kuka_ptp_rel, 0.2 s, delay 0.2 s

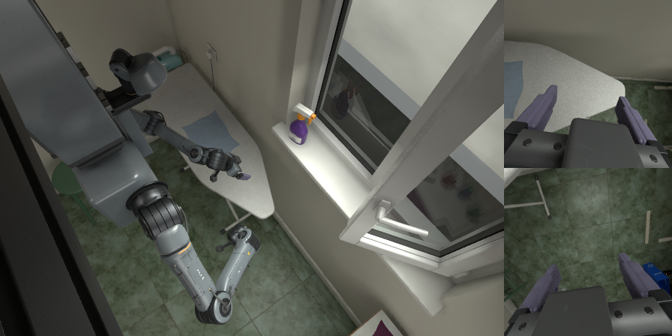R joints -10 53 -32 108 -59 -48 102, 237 -313 982, 0 0 -100, 0 -100 0, 94. L joints 25 13 -71 104 14 -85 53, 428 -54 1136, 52 -7 -85, -12 -99 1, 94. Torso joints 740. Base. Camera 95 -651 2518, 24 37 -90, 82 -57 -2

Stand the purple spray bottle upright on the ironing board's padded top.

L: PTP_REL {A1 5.36, A2 -0.59, A3 -1.42, A4 0.35, A5 0.50, A6 -0.14, A7 0.50}
